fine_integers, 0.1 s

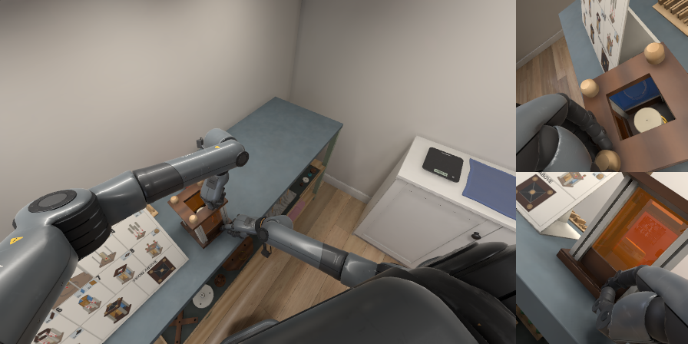R 485 -74 5, 22 25 -94, 64 69 34, 0, tips 35 77 94, 30 110 121, 6 40 65, -13 37 60. L 546 -41 200, 19 -24 -95, 63 -72 30, 20, tips 17 -29 123, 25 -66 125, 6 -64 124, -14 -42 56. Base. Camera 120 -28 800, 61 -23 -76, -35 -94 0
48549,-7386,453,10787,27816,4878,0,3521,7737,9439,2953,11003,12052,560,4036,6488,-1297,3711,5987,54579,-4121,20044,26657,9947,1427,1961,1716,-2891,12314,2522,-6579,12460,560,-6426,12425,-1352,-4239,5635,0,0,0

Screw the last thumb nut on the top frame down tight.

48487,-7651,-397,10838,27970,4451,0,3523,7730,9436,2951,9780,12431,560,4038,6479,-1275,3715,5978,54874,-3992,19933,26337,10843,1560,2191,1733,-2828,12296,2519,-6645,12447,560,-6567,12416,-1341,-4243,5626,1,0,-4
